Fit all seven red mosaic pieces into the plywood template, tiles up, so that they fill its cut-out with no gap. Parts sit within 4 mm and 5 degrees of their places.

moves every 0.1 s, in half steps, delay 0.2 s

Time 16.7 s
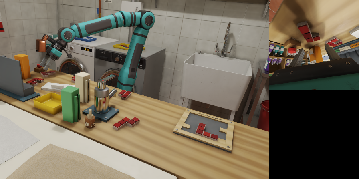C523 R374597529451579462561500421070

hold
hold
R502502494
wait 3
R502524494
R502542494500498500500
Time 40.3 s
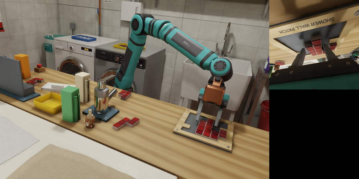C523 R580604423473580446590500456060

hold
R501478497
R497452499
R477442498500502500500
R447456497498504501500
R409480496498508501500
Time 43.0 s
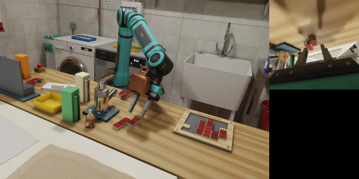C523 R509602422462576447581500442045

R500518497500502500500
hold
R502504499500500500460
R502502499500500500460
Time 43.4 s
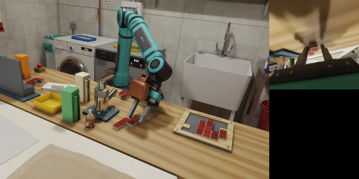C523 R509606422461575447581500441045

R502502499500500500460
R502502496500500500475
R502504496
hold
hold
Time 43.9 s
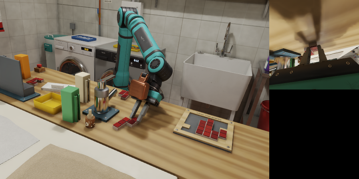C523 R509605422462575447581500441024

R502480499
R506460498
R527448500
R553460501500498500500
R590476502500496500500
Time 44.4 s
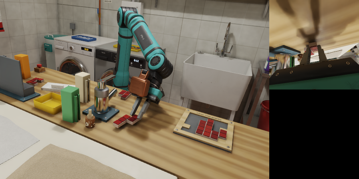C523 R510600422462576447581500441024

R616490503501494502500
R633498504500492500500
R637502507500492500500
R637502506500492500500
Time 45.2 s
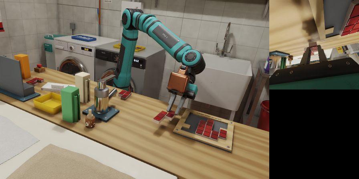C523 R551596424465576444585500448024

R639504505500492500500
R639502506500492500500
R637502506500492500500
R636502506500492500500
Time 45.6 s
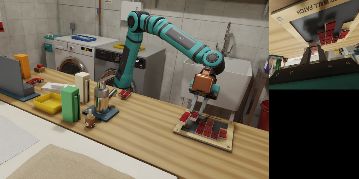C523 R574595426468575443587500451024

R628506505500492500500
R604516503
R573524502
R538524501
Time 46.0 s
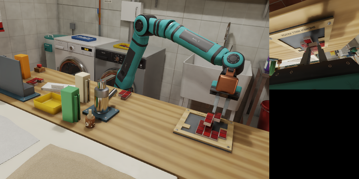C523 R598596427470575442589501455024

R517514498
hold
hold
R501508497500498500500
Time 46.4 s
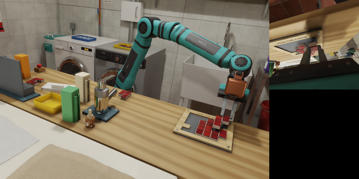C523 R601598428470575442589500455024

R501512497
R501520497
R501524497
R501528497
R501528497
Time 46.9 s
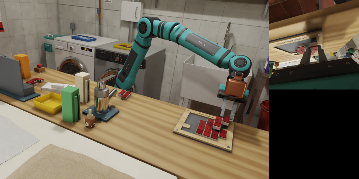C523 R601600427471575441590500456024

R503522496
R503516496
R503510496
R501510497
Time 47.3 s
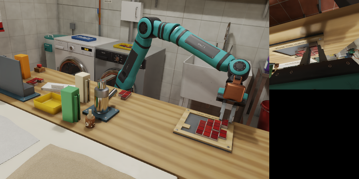C523 R601603427471575441590500456024

hold
hold
hold
R503504496500500500510
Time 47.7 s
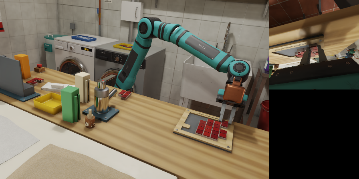C523 R601604427471575441590500456024

R503504496500500500509
hold
hold
hold
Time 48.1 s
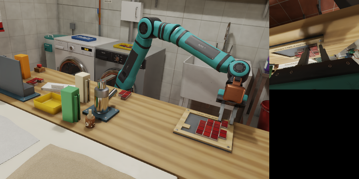C523 R601604427471575441590500456033

hold
R501478497
R497454499
R478442509502496499500
R453456521502492499500
R420476537502486499500
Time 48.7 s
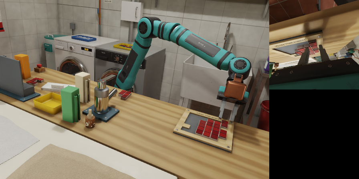C523 R600598428471576441590500456033

R398492551500484500511
R386502558500482500500
R381504558503482501500
R381504559503480501500
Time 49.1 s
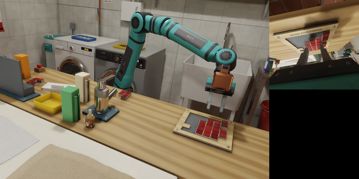C523 R584594435477576439593500464044

R381504559503480501500
R380504559502480499500
R380506559502482499500
R381506559502482500500
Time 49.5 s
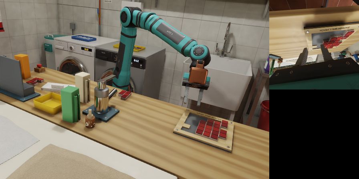C523 R563594446484576437597500476044

R380504558502482500500
R381504558502482500500
R380504558502482500500
R381504559502482502500
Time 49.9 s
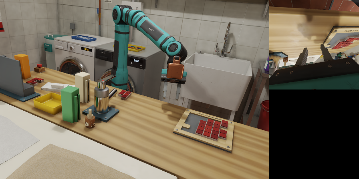C523 R540595457493577437599499488044

R380504559502482502500
R380504560502482502500
R381504558502480500500
R381502559502480500500
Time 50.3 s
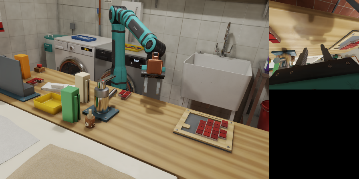C523 R522595467499578437600500498044

R380502559502482500500
R382504559502482502500
R384504556502482502500
R391504554502482502500
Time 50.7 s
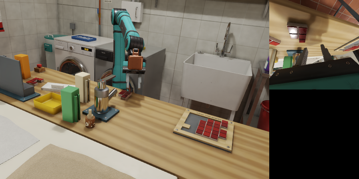C523 R498595479507578438599499511044

R395504550502484502500
R400504550502484502500
R402504548502486502500
R407504547502486502500
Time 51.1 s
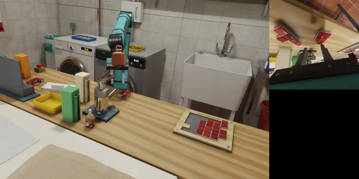C523 R482595487513578439598500520044

R422512538503488503500
R442518527504490501500
R467518514
R486512504502498501500
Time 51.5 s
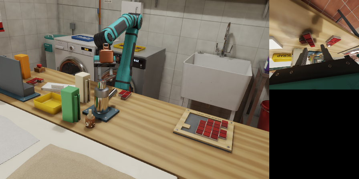C523 R468596494517579441596500527044

hold
hold
R501506496
R501522496
R501540496
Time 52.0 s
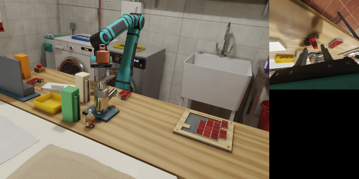C523 R466597495517579441596500528044

R501550498
R502548499
R502532499
hold
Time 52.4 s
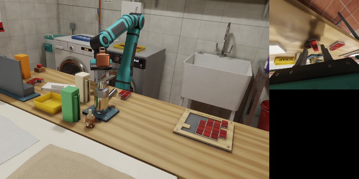C523 R466603495517579441596500528044

hold
R501502498500498500460
R501502496500498500460
R501502496500500500460
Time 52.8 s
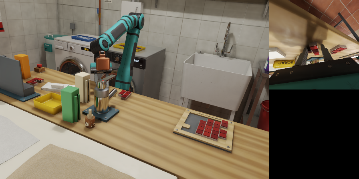C523 R466606495517579441596500528044

R503504497502500501475
hold
hold
R502504499500500500500
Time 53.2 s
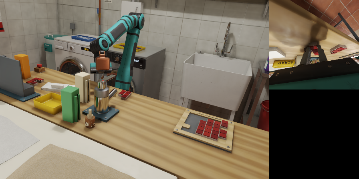C523 R466605495518579441596500529024

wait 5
R501480496
R506458495
R528448492500498500500
R554458487500496500500
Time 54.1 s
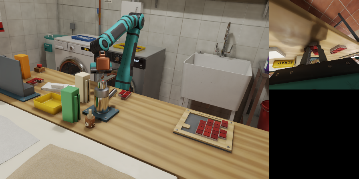C523 R466604495518579441596500529024

R589476481500494500500
R611488478500492500500
R628496473500490500500
R634500470501488498500
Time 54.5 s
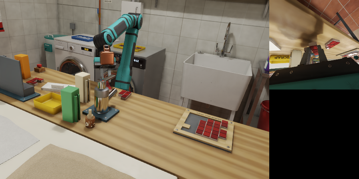C523 R475597493518579442595500531024

R637502465501486498500
R636504460499484497500
R635502455499482497500
R635502451499480497500
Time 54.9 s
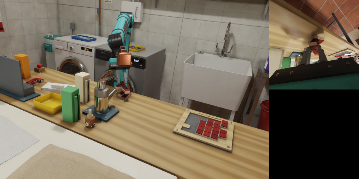C523 R497596488522580444593501537024

R633500445501478498500
R631502443501476498500
R627502437501474498500
R625502433499472497500
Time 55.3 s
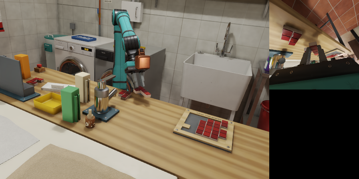C523 R520596480528579446588501547024

R624502428498470499500
R621502424498468499500
R618502420500466500500
R614502417501466498500
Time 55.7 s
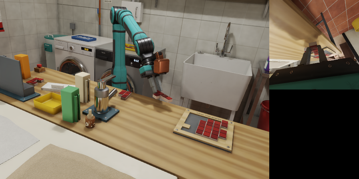C523 R541595469537579451579501561024

R611502412501464499500
R609502410500462497500
R605502407499460499500
R599504409499462498500
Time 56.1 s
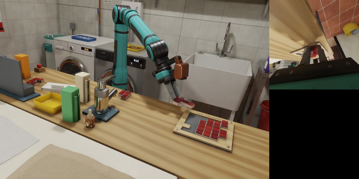C523 R560595456546580460565500576024

R581514425499468498500
R558524446501478497500
R532524471499488498500
hold
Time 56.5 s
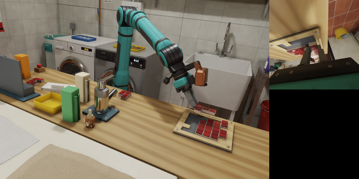C523 R576596442553579471548500588024

hold
hold
R501508497
R501512497
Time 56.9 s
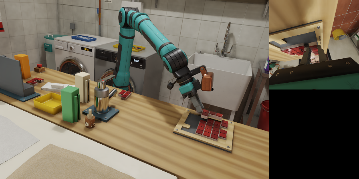C523 R579598440555579472545501590024

R501518497
R501524497
R501528497
R501528497
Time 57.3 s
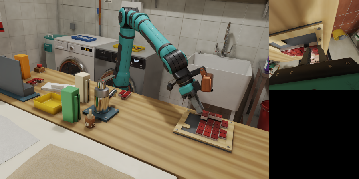C523 R579600440555579472545500589024

R504520498
R506514499502502499500
R508510498
R505510497
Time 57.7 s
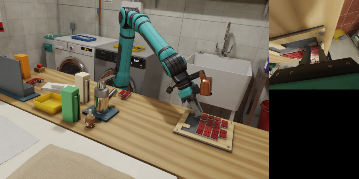C523 R579603440555579472545500589024

hold
hold
hold
R501504497500500500510
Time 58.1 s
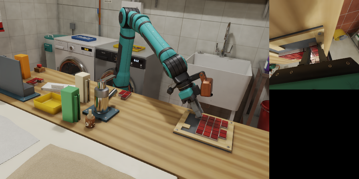C523 R580604440555579472545500589024

R501504497500500500509
hold
hold
hold
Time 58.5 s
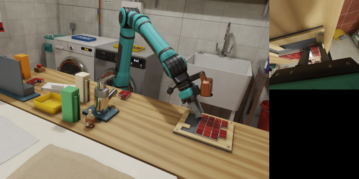C523 R579604440555579472545500589033

hold
R501478497
R499454498501502502500
R494442501500510500500
R484454504500520500500
R472476506500532500500
R461492508500542500540
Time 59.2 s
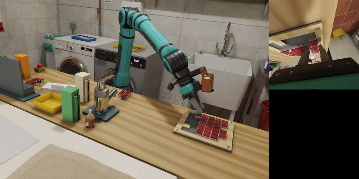C523 R579596440554579471548500588033

R457502511500546500540
R455504513500548500540
R456504514500548500540
R455504514500548503523
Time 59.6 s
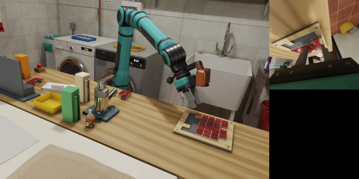C523 R572594442546579459567499574067

R456504514499548501500
R453504515499550502500
R452506514500550500500
R453504515502550501500
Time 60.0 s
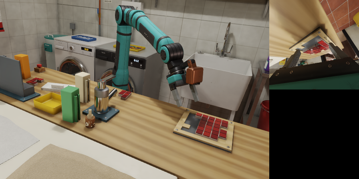C523 R564594444532579447585500552097

R454506514502548501500
R453504517500548500500
R451502517500548500500
R451504518500550500500
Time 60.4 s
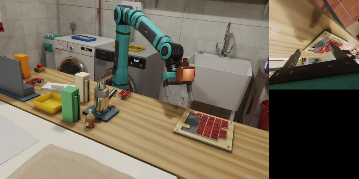C523 R556594447516579441597500525097

R453504517502550502500
R453504517500550502500
R454504518500548502500
R453504520500548500500
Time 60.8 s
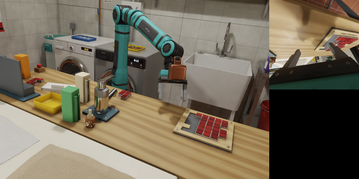C523 R547594451498579439600500496097

R453504521500548500500
R453504521500550500500
R454504520501550502500
R454504520503548501500
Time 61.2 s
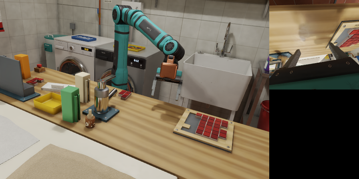C523 R539594455481579441595499468097

R453504522503548501500
R453504522501548502500
R453504523501550502500
R455506524501548502500
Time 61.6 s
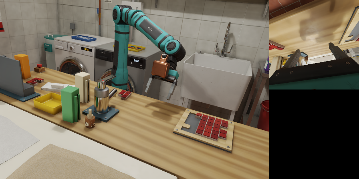C523 R530594459465579450582499442097

R456506523501548501500
R457506525501548501500
R457504523502550501500
R457504525502550501500
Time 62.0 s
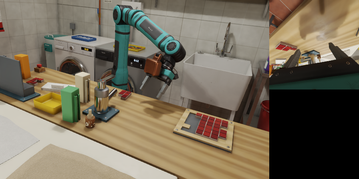C523 R522595463452579462562500421097

R456504525502548501500
R458504525500548500500
R458504526500548500500
R459504526500548500500
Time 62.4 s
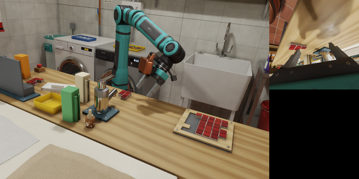C523 R515595468443579478537500407097

R458504524502548501500
R460504525502548500500
R461504525502550502500
R461504526502550502500
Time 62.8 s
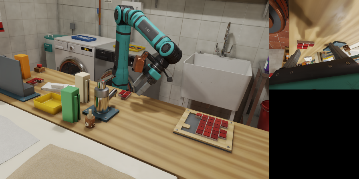C523 R506595473439579497505500400097

R461504525502548502500
R464504524500546500500
R471510519500538500500
R479516515500528500500
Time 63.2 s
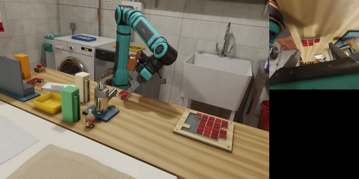C523 R499595478440579515476500403097

R490516507503516501500
R496512501
R501506497
R501504497500500500500
